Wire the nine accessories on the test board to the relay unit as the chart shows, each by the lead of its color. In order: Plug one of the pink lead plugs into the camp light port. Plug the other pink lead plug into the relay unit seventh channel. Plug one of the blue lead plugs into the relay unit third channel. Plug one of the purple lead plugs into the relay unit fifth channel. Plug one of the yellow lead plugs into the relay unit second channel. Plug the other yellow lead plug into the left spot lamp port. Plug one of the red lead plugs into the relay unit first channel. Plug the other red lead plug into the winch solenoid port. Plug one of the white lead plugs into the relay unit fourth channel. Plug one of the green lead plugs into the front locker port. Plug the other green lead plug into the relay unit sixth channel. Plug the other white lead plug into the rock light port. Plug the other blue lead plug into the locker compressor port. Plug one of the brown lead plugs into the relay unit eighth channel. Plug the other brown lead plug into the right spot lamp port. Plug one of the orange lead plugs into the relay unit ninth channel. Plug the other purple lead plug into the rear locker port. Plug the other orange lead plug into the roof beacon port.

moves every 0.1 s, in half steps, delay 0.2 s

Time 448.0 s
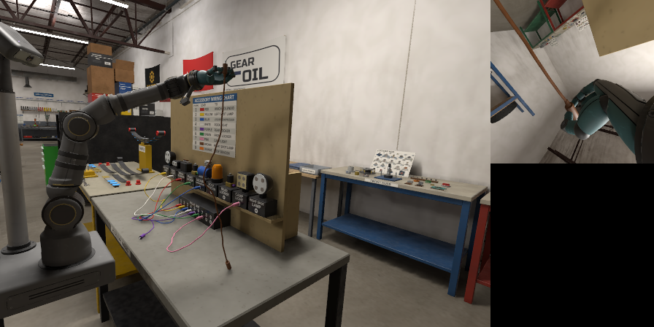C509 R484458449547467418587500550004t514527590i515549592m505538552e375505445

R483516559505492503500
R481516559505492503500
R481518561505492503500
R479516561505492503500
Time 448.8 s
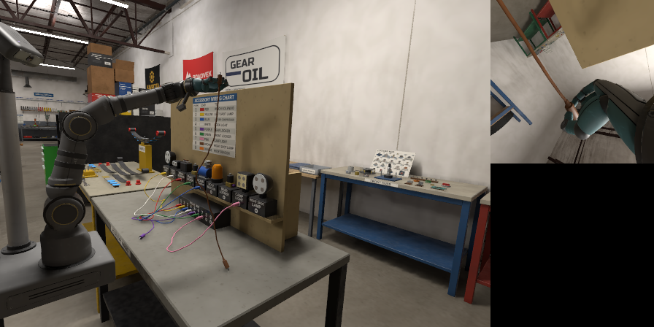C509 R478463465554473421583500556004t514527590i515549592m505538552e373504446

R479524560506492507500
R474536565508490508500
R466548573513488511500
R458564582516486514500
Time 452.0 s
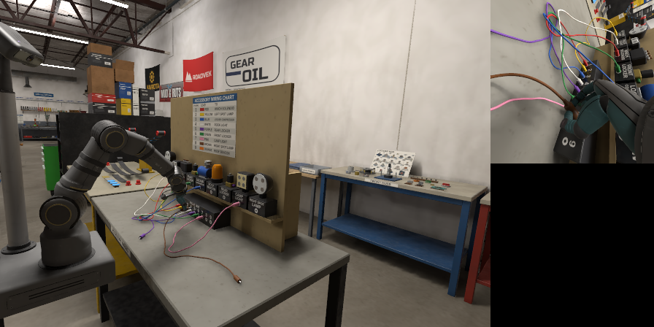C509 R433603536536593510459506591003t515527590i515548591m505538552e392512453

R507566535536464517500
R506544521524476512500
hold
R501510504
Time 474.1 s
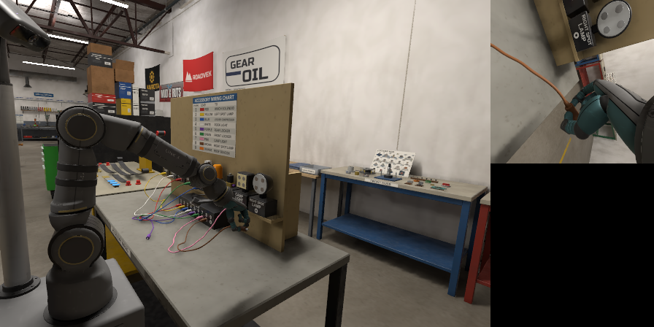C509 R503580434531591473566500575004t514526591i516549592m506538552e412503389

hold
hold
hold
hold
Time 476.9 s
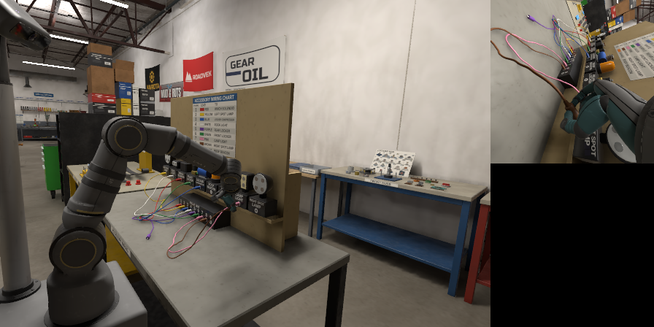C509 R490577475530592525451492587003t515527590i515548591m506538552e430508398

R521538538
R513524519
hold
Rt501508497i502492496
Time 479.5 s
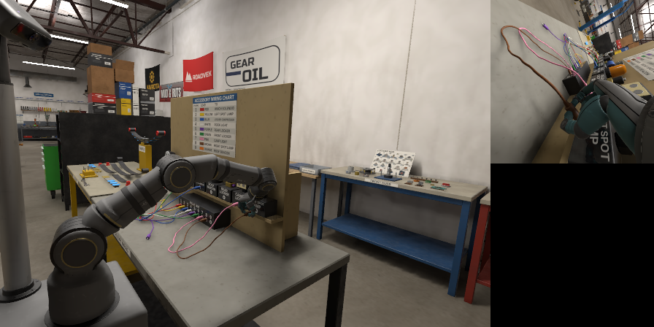C509 R505586488516595528430490571004t515527590i516548591m506538552e455533413

hold
hold
hold
hold
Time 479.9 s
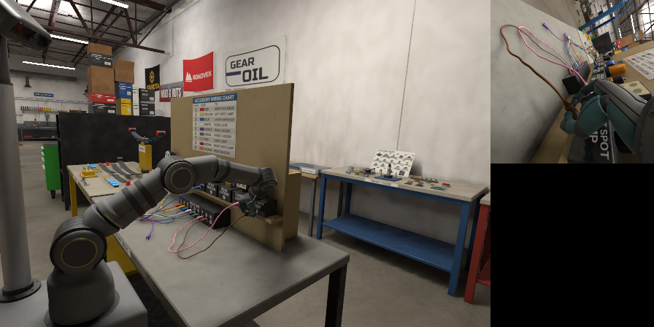C509 R506587488516595528430490571004t515526590i516549591m506538552e455533413

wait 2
R507500504
R513500511
R516500512
R516500512
R515500510
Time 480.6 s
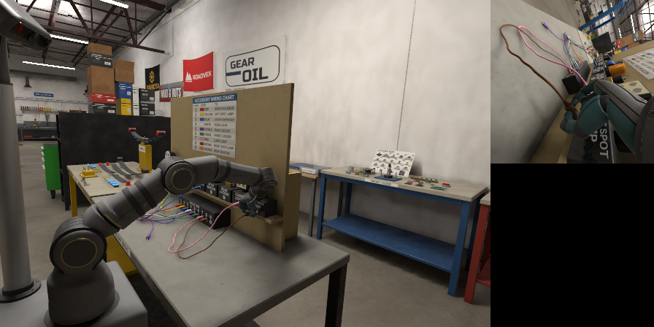C509 R506587489516595528430490571004t515526590i516549591m506538552e456534414

R513498509
hold
hold
hold
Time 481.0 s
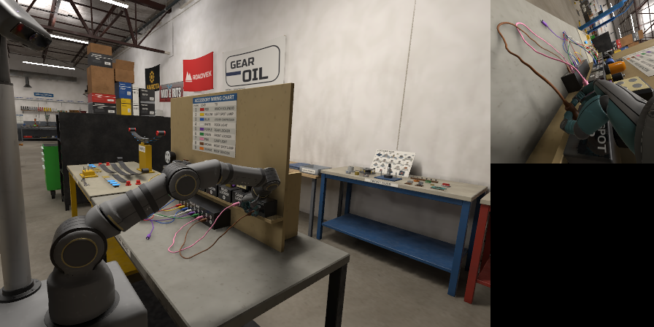C509 R508587490516595528430490571004t515526590i516549591m506538552e458538416

Rt500507497i501494497
Rt500508497i501492497
Rt500509496i501491496
Rt500512495i502489494
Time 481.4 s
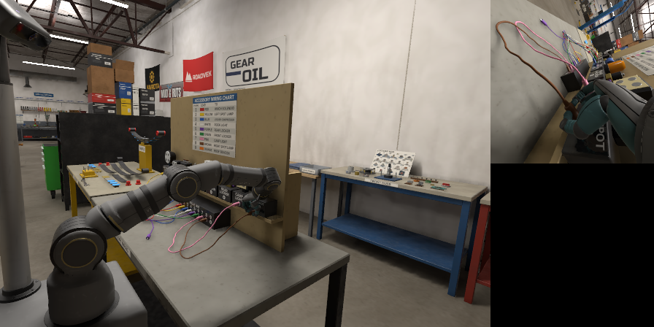C509 R509587491516595528430490571004t516526590i516549591m506538552e458539416

R504498501t501518491i503484490m500500501
R507496502t501518490i504484489
R509496504t501519490i504483489
R512494507t501518490
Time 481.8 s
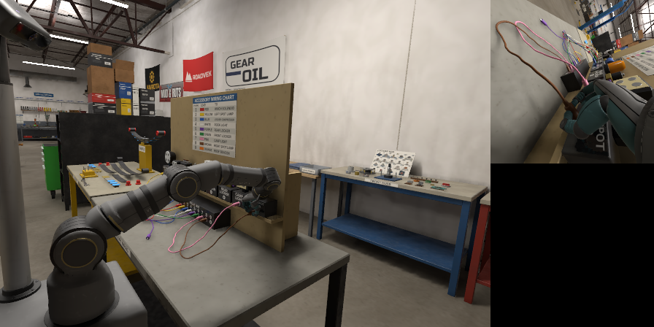C509 R509586491516595528430490571003t516527590i515548591m506538552e458539416

R514496507m500500499
R515496508
R517498508
R517498510
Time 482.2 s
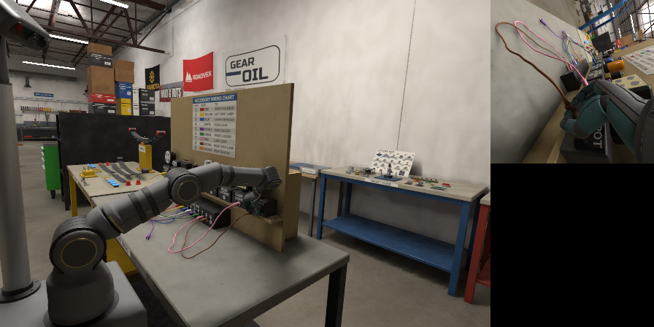C509 R510586491516595528430490571003t516528590i515548592m506538553e459542417

hold
hold
hold
hold
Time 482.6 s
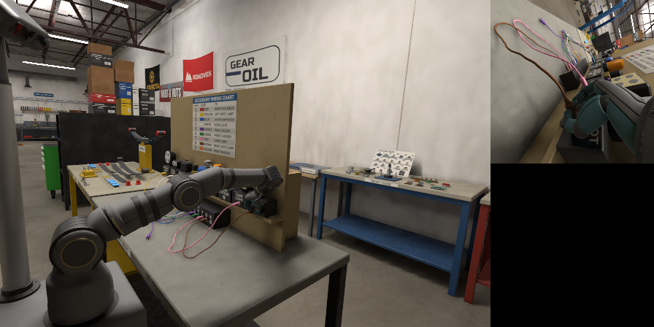C509 R511585492516595528430491571002t517528590i515549592m506538552e460547418

hold
R506502500
R503502497t500513493i503486492
R501502496t500505498i501495498
Rt500499500i500500501
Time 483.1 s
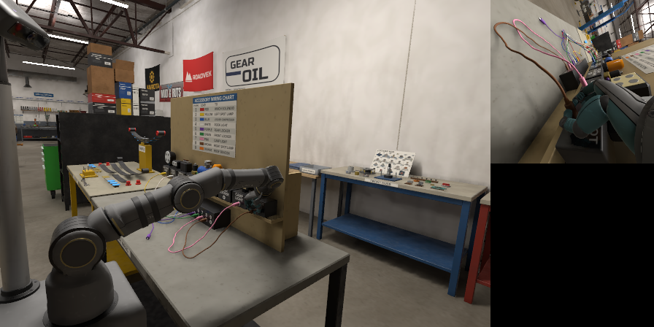C509 R511585492516595528430491571002t517528590i515549592m506538552e461547418

Rt500499500i500501500
Rt500498500i500501500
Rt500498500i500501499
Rt499494500i499506499m500500502
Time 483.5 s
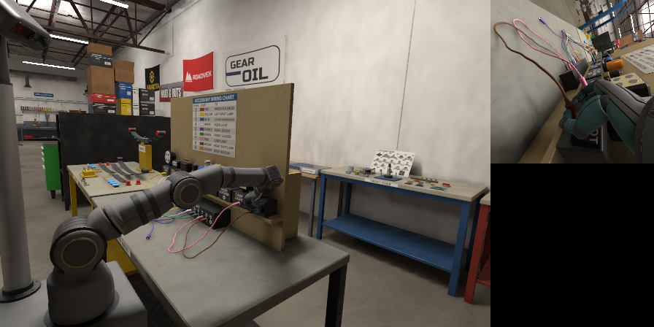C509 R511585492516594529430490571005t517527590i515551593m506538552e460544417

Rt498493502i499508499m500499505
Rt498496501i499508499
Rt498499501i500503500m500500505
Rm500500505
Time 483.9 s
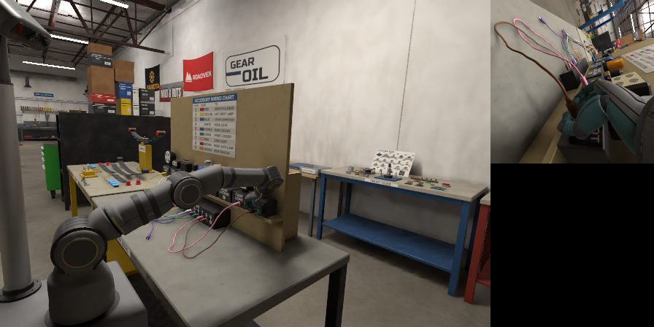C509 R511586492516595528430491571012t517522590i514556592m506537554e460544417

Ri500499500m500500505
Ri500499500
hold
hold
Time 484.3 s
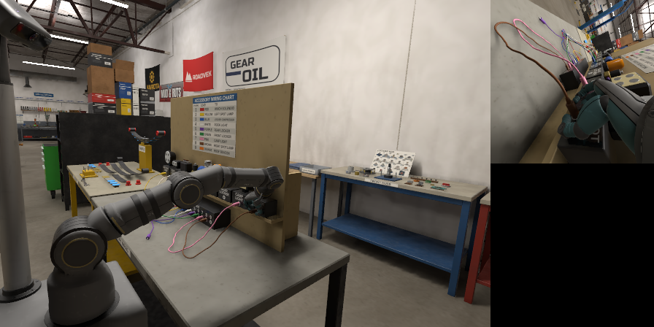C509 R511586492516595528430490571014t515521591i514559591m506537562e460544417

R491478488
R479458477
R453446455
R429448434498502501500
R418456410497508503500
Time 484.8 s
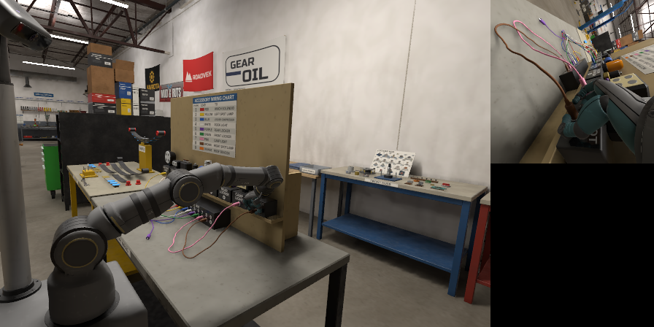C509 R510584491516595528430490571014t515521591i514558591m506537562e459541416

R421466391496516507500
R452476376492534515500
R487488367490550523500
R519494362487562528500
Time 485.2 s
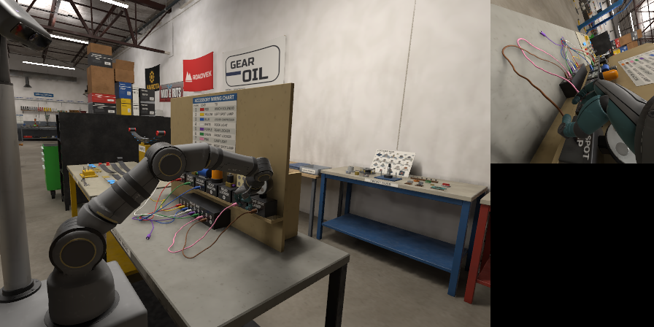C509 R500577480516595527433490573014t515521591i514558591m506537562e448522407

R537500360485568531500
R543500360486570533500
R547502359488572532500
R547502357492572533500
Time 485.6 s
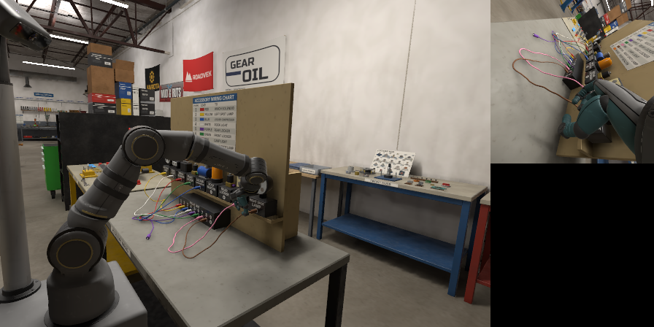C509 R500575460511598518457488589014t515521591i514558591m506537562e440513397

R549502357494572533500
R547502357497572534500
R549502357499572533500
R549502357502572532500
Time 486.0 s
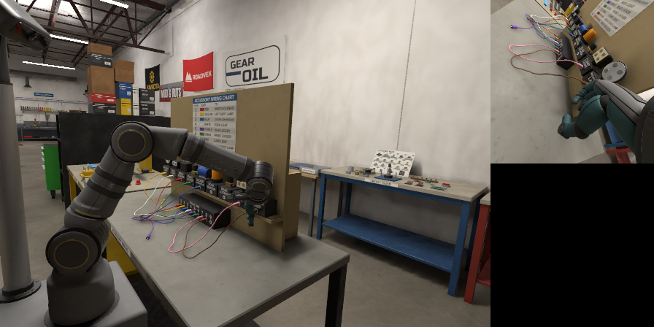C509 R507576439500599511494489599014t515521591i514558591m506537562e438511392

R548502355504572532500
R548502355506572531500
R546502355508572531500
R545504358510572530500
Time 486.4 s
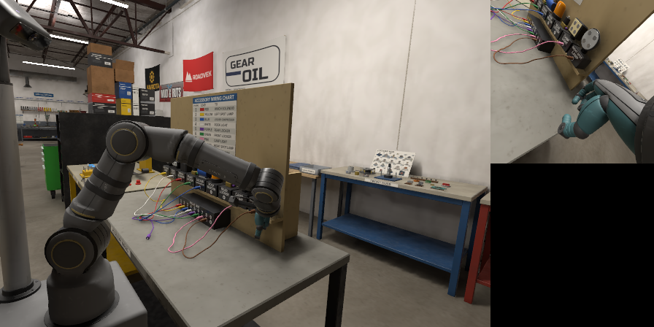C509 R514576418487598513532491594014t515521591i514558591m506537562e439511387

R542502363510568528500e531520475
R536504381509560527500
R530502403508548521500
R520502437506532513500
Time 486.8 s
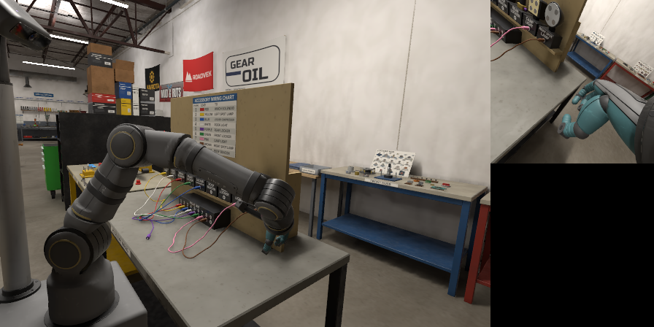C509 R521576395478594526568496573014t515521591i514558591m506537562e444514382

R511500464
hold
hold
R502500499500502500500
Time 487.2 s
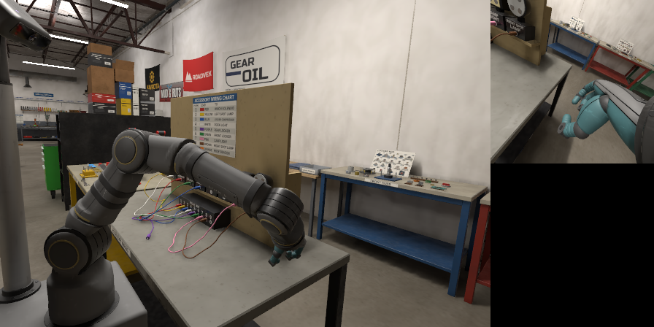C509 R524577385476591532579500561014t515521591i514558591m506537562e446515381

R500500500
hold
hold
B499500500
B493501500
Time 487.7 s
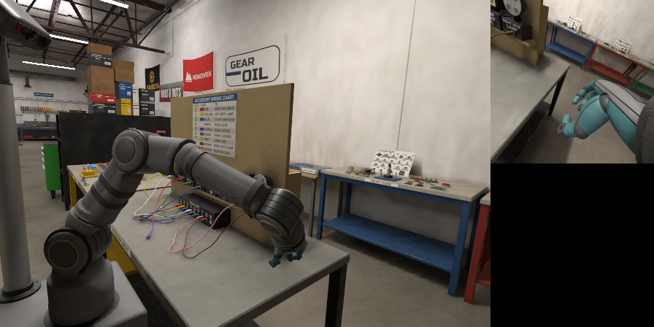C509 R524576385476591533580500559014t515521591i514558591m506537562e446515380

B481504500
R498498499 B467507500
B454510500
B444512499
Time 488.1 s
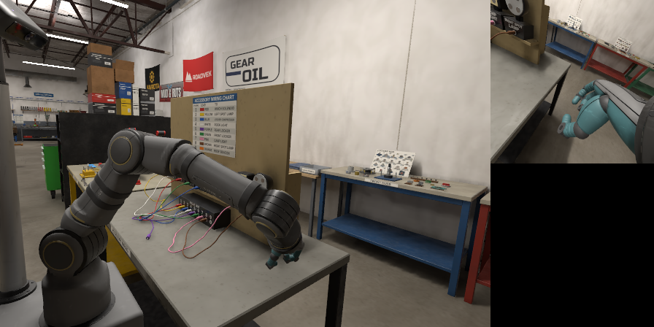C509 R521577383476591533580500559014t515521591i514558591m506537562e444515379

B437513499
B435514499
B436513500
B441512500
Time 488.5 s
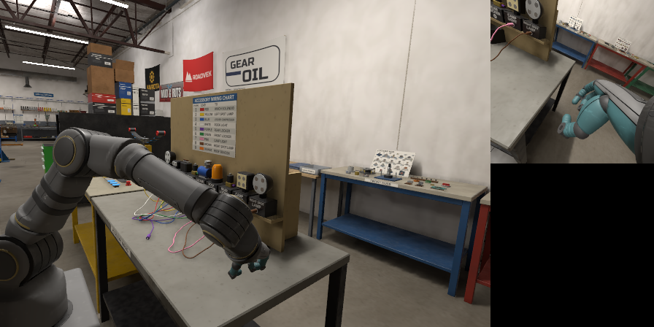C509 R500577371476591533581500559014t515521591i514558591m506537562e425515369

B449511499
B461509499
B474506500
B488502500
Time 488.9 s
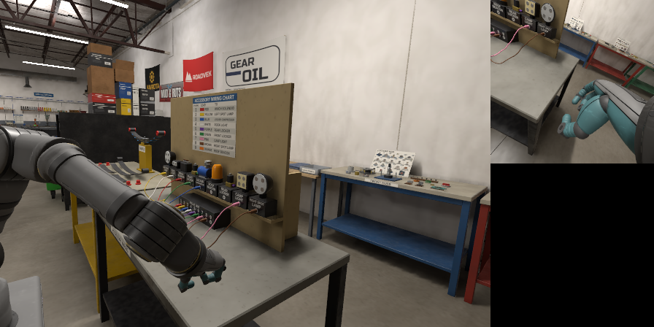C509 R479576360476591533581499559014t515521591i514558591m506537562e403515357

B497498501
B501494503
B501491507
B500487509
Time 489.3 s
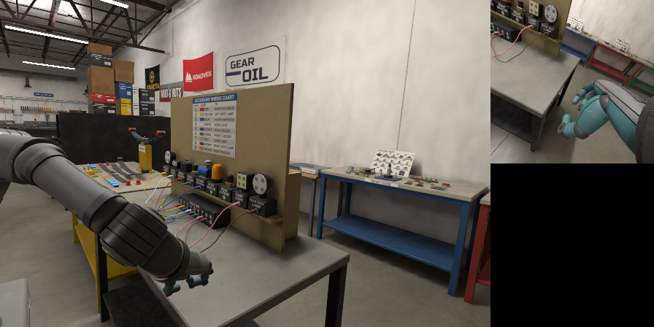C509 R475577358476591533581500559014t515521591i514558591m506537562e397515354

B500482512
B500478515
B501474518
B501470520
